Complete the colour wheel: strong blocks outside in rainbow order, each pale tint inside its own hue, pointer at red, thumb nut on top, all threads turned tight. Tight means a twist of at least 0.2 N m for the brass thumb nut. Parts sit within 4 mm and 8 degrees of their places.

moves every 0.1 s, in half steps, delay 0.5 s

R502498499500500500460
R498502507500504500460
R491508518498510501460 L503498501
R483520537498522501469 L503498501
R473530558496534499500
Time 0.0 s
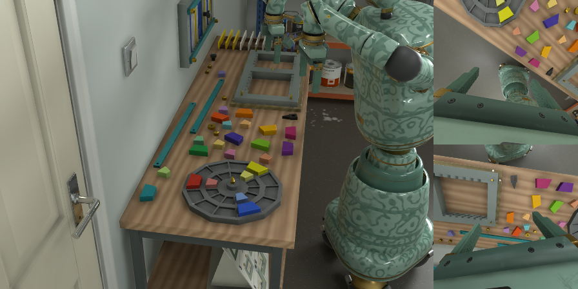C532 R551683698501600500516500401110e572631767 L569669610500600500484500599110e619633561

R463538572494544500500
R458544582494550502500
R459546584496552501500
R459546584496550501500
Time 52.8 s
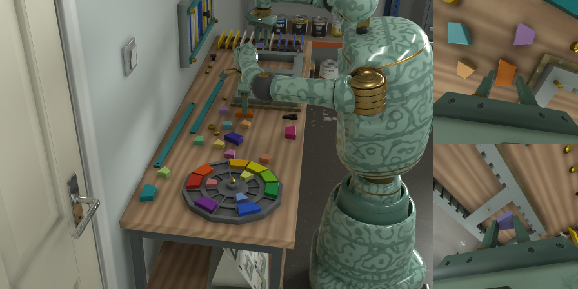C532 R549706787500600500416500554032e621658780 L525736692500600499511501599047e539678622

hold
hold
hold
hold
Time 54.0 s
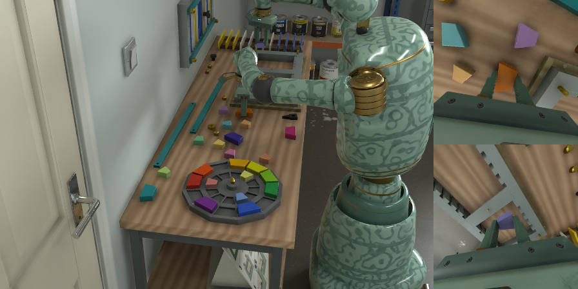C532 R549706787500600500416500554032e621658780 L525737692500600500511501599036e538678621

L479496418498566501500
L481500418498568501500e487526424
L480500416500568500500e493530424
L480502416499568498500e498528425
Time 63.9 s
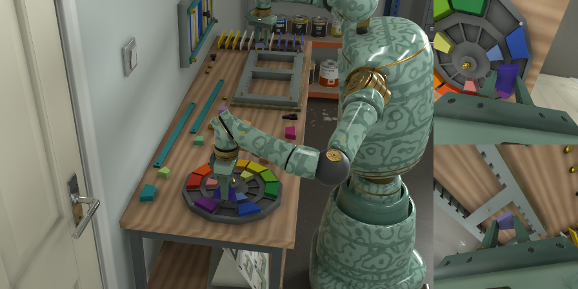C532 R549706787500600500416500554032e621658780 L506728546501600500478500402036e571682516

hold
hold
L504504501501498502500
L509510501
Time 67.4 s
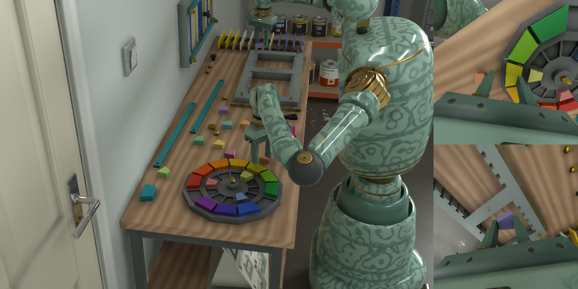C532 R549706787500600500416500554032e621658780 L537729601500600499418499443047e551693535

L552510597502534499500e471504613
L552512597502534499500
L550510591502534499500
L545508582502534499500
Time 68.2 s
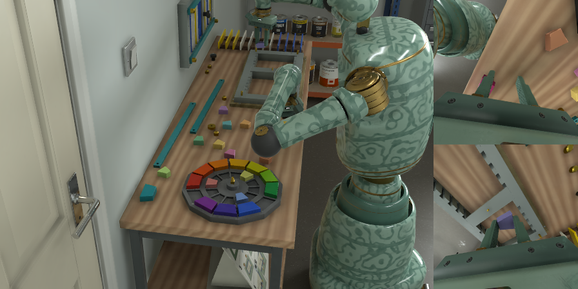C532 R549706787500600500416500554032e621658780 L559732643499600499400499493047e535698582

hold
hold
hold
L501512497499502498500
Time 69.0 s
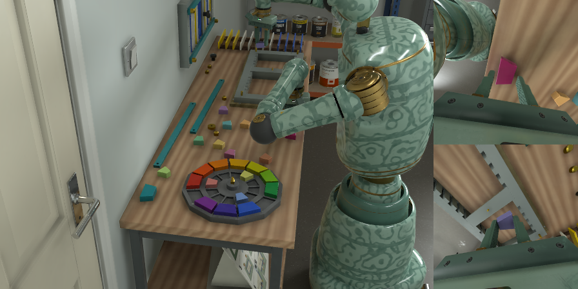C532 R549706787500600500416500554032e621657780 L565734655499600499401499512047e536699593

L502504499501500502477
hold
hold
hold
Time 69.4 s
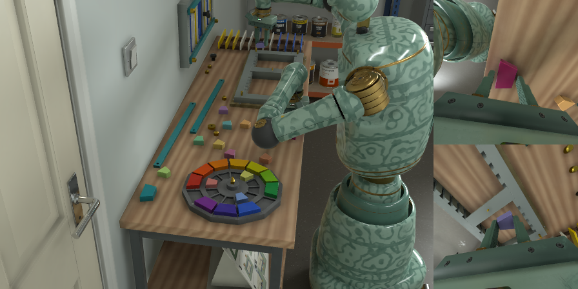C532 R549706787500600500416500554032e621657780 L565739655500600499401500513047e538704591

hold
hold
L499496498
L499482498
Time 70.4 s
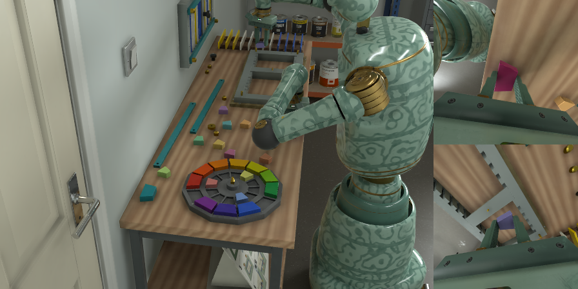C532 R549706787500600500416500554032e621657780 L564736654499600499401499513036e536700591

L445496438497430499500e503480415
L445500438498430501500
L447500438498430501500
L445500436498430501500
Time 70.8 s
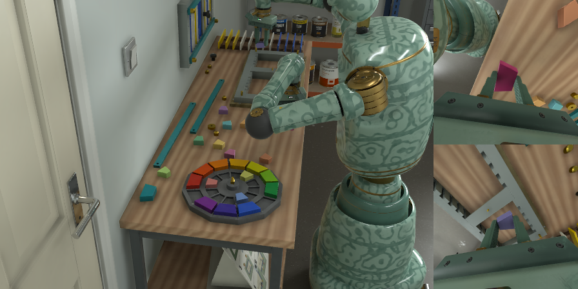C532 R549706787500600500416500554032e621658780 L557726646500600500402500482036e531689581

L443500437500432500500
L445500436500432500500
L447500438498430501500
L445500438498430501500
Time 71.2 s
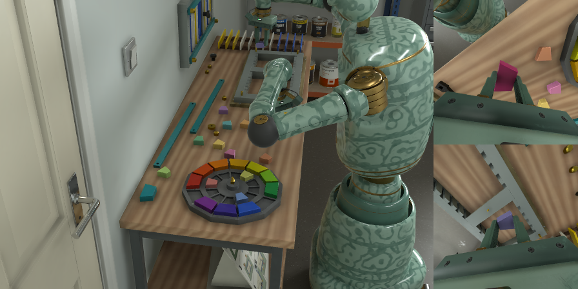C532 R549706787500600500416500554032e621657780 L546726633501600500425500434036e533685563

L445500438498432501500
L445500436498432501500
L445500436500430500500
L445500436500430500500
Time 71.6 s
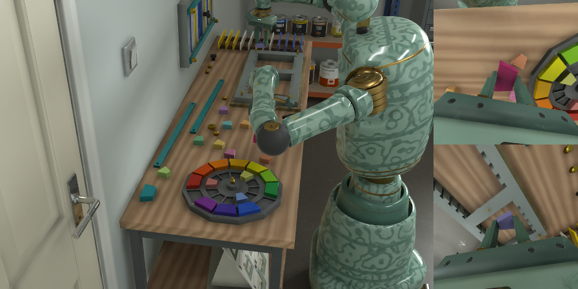C532 R549706787500600500416500554032e621657780 L533726619501600500469500405036e539680548

L445500438498430501500
L445500438498430501500
L445502436498432501500
L445502436498432501500
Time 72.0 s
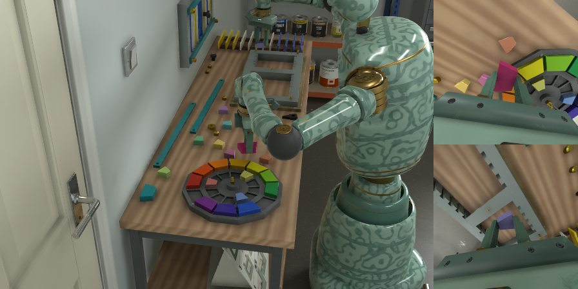C532 R549706787500600500416500554032e621657780 L521726605501600500521500402036e545677537

L445504438498430501500
L445506438498430501500
L445506436499432503500
L447506436499432503500
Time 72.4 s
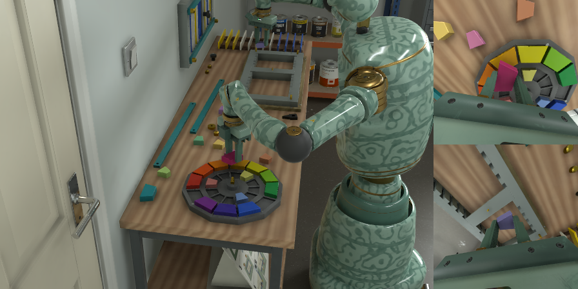C532 R549706787500600500416500554032e621657780 L509726591501600500568499427036e549675531

L447506438500430500500
L449504441500434500500
L452502446499442503500
L466502463499458503500
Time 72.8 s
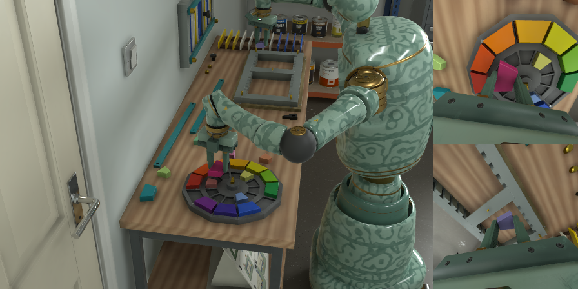C532 R549706787500600500416500554032e621657780 L497728578501600500596499471036e551674530

L480500477498474501500
L492500490498488501500
L499498496
hold
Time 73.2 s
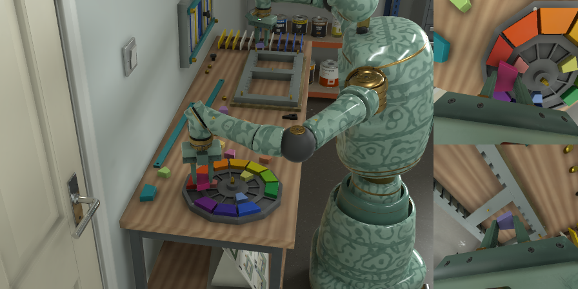C532 R549706787500600500416500554032e621657780 L486729564501600500598499521036e550673531

hold
hold
L502510499
L502520499
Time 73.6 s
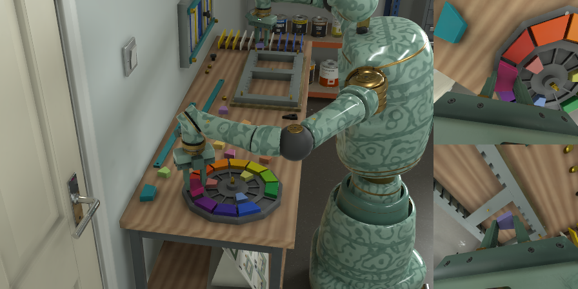C532 R549706787500600500416500554032e621657780 L483729561501600499594500533036e549673532

L503524501501500502500
L501524502
L502522499
L502516499500500500511
hold
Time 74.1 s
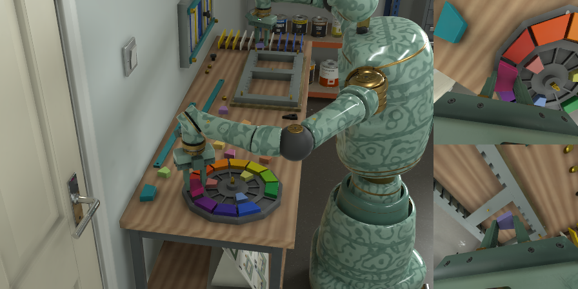C532 R549706787500600500416500554032e621657780 L484731561501600499595499532036e549674532

L500500500
hold
hold
hold
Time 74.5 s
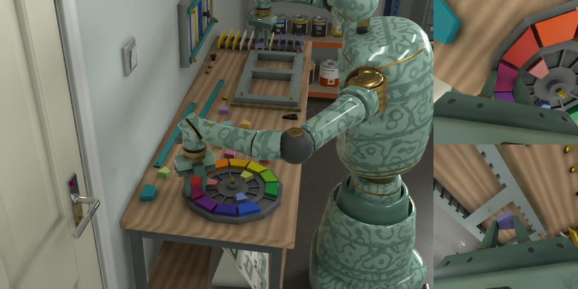C532 R549706787500600500416500554032e621657780 L484736561500600499595500532039e549676532

L500484500500502500500
L496468501498504501500
L480454503495510504500
L461450505492518507500
L440466510488524508500
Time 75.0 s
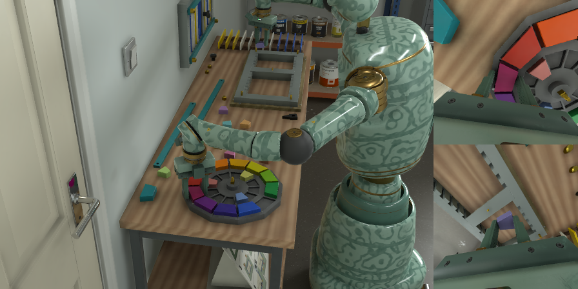C532 R549706787500600500416500554032e621657780 L483736561500600500595500533047e549676532

L422484514487528511500
L413496517489528512500
L410502516489528512500
L414512514487528513500
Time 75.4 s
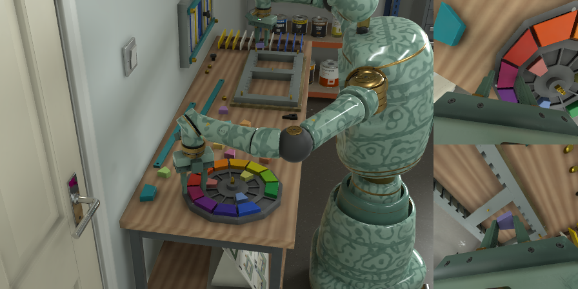C532 R549706787500600500416500554032e621657780 L480729562498600497596502527047e546673534

L422520514488528515500
L444520508490524514500
L464516506493516511500
L482508502496508508500
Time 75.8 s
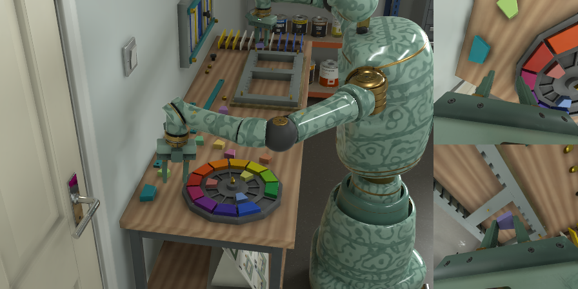C532 R549706787500600500416500554032e621657780 L463726565490599491599510507047e536674550

L494504500499504504500
L499500498
hold
hold
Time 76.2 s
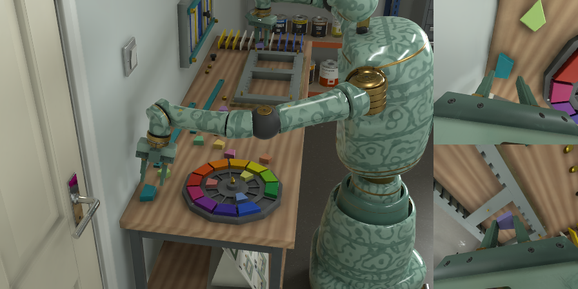C532 R549706787500600500416500554032e621657780 L449730567480597486598518487047e531675563

L502508499
L502518499498498501500
L501526497
L502530499
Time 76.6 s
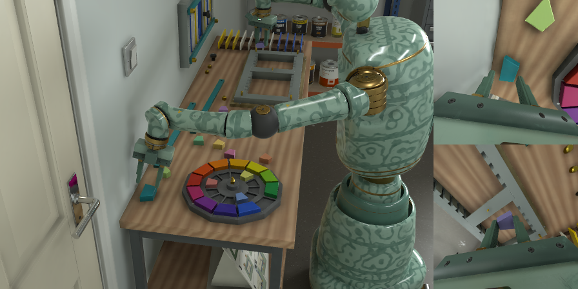C532 R549706787500600500416500554032e621657780 L448731567478596486597520484047e531676563

L502526499
L502516499
L502508499
L500502500501500502477
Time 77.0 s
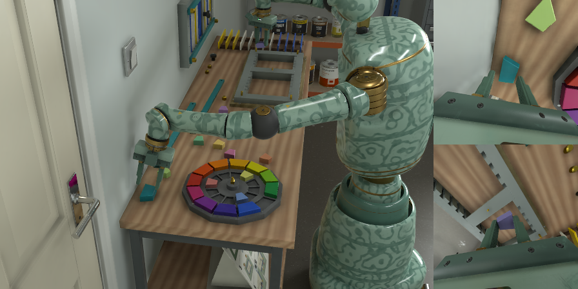C532 R549706787500600500416500554032e621657780 L448733567477596485597520485047e532677564

hold
L502498499
hold
hold
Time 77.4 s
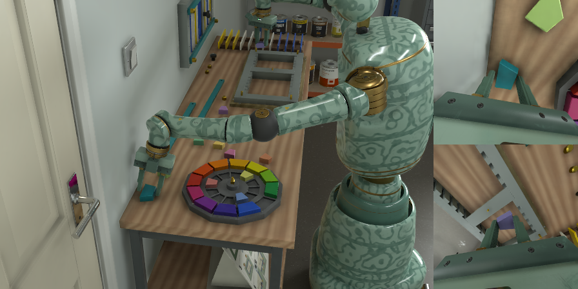C532 R549706787500600500416500554032e621657780 L448738567477596485597520485047e532679565

hold
L500494500
L502482499
L504466499500498500500
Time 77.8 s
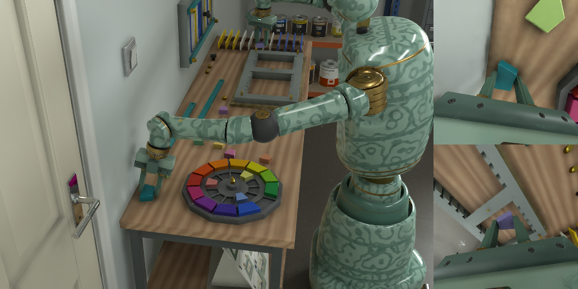C532 R549706787500600500416500554032e621657780 L448738567477596485597521485038e532680564

L515448495500486500500
L532440494502474499500
L553454488502456499500e518476441
L570474483502440499500e522482440
L582490481501432497500e525486443
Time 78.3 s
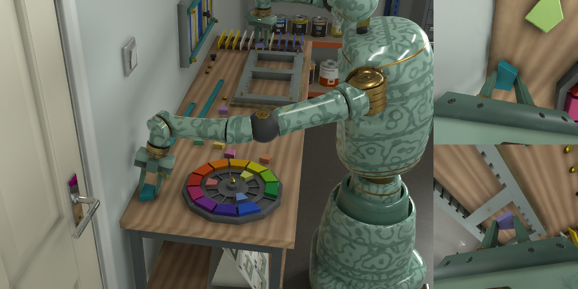C532 R549706787500600500416500554032e621657780 L448736567477596485597521485038e532678562

L587496481501428497500
L587500481501426497500
L587500481501426497500
L587500481501428497500
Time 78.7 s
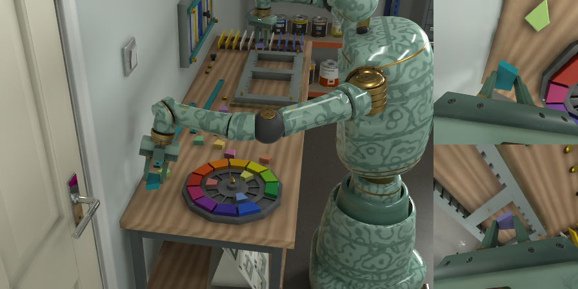C532 R549706787500600500416500554032e621658780 L456726565480596480597522510038e536674551

L587500483501428497500
L588500485501426497500
L588500485502426499500
L585500484502426499500
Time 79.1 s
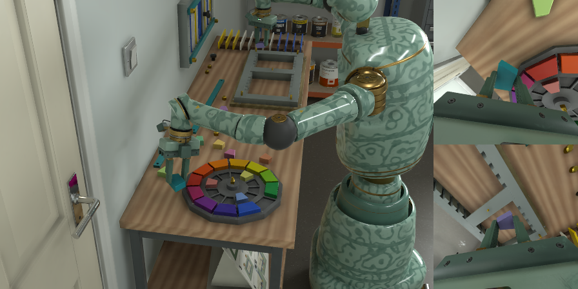C532 R549706787500600500416500554032e621658780 L474725561493596473578522558038e542671540

L586502486501426497500
L587504488501426497500
L584504486501426497500
L584506486501426497500
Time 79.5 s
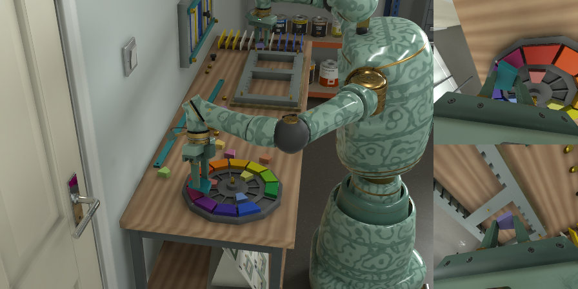C532 R549706787500600500416500554032e621658780 L492725558507596474538522590038e549667531

L583508489499428498500
L578508488499432498500
L571506491502438499500
L552504493502454499500
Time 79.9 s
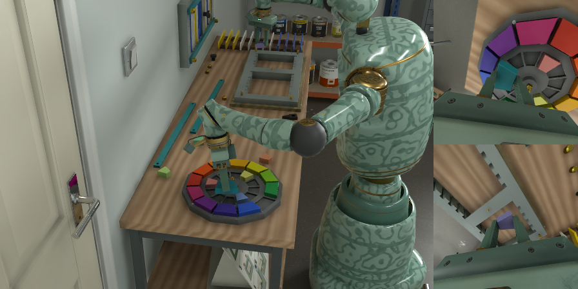C532 R549706787500600500416500554032e621658780 L510726555519596482485521597038e559665522

L532502495499472498500
L515502499499486498500
hold
hold
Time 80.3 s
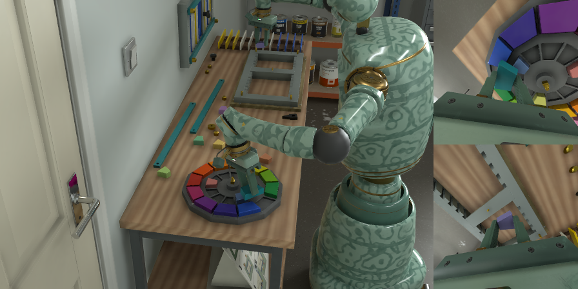C532 R549706787500600500416500554032e621658780 L527727552526596493439521577038e573666513

hold
hold
L501508497501502497500
L503518497
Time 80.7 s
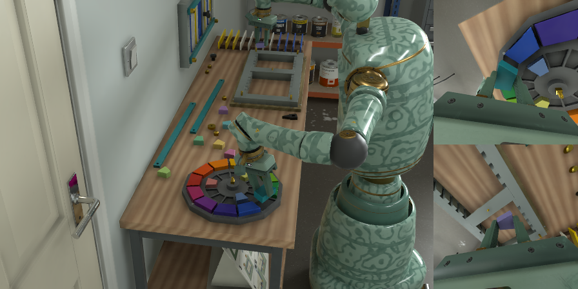C532 R549706787500600500416500554032e621658780 L533728552527596499426522564038e577666512

L501524497
L502524499
L502520499
L500514500500500500510
hold
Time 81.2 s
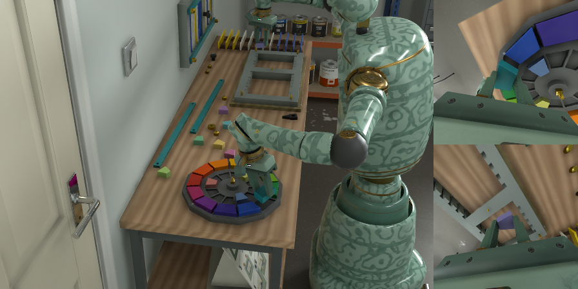C532 R549706787500600500416500554032e621658780 L533730552528596499427522565038e577667512

L499504503
hold
hold
hold
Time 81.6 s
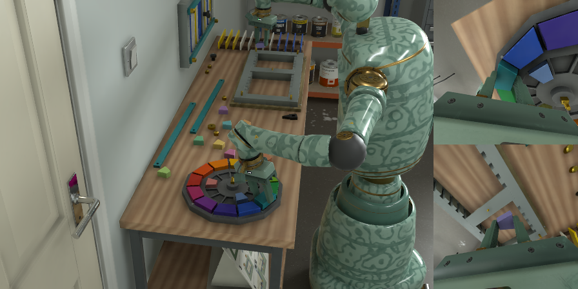C532 R549706787500600500416500554032e621658780 L533735551528596499427522565038e576667512

L498488501
L497466503
L497436505501500502500
L495414510500500506500
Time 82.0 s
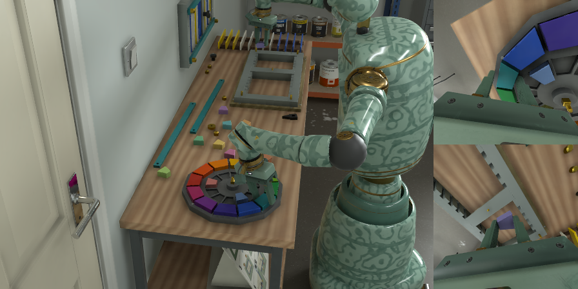C532 R550706787500600500416500554032e621658780 L534734551528596499427523565047e576667512

L482408529500500513500
L469414551501500521500
L460436568501500527500e465474516
L458462575501500527500e458472520
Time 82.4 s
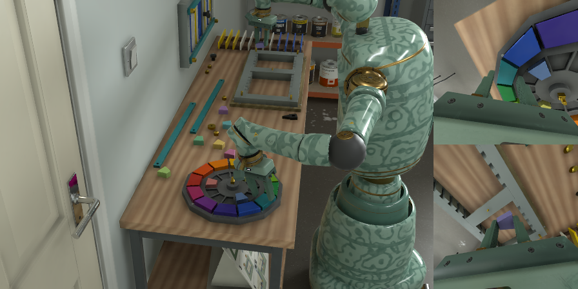C532 R549706787500600500416500554032e621658780 L533727552528596499427522565048e577666512

L467482560501500523500e470484517
L479494537502500518500
L489498518
L497500505
